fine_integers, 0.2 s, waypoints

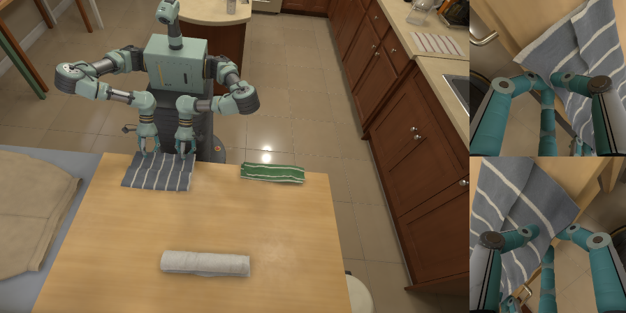R 454 -76 877, 56 0 -83, -83 0 -56, 23, tips 0 -21 147, 16 9 146, -17 10 146. L 453 97 878, 56 0 -83, 83 0 56, 0, tips 0 12 143, 5 -2 140, -5 -3 139. Base. Camera 1109 313 1848, -58 1 -82, -8 99 7
45383,-7646,87675,-18845,18860,-5700,2282,0,-2059,14665,1567,940,14648,-1670,982,14642,45332,9696,87817,18836,18887,5718,2,0,1222,14259,505,-223,13964,-546,-312,13936,0,0,0

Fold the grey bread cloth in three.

45480,-7638,87842,-18915,18921,-5639,1468,0,-1565,14664,1171,692,14647,-1272,783,14642,45437,9712,87930,18877,18919,5654,751,0,-446,13331,-1343,778,12718,1406,788,12692,-6,4,3
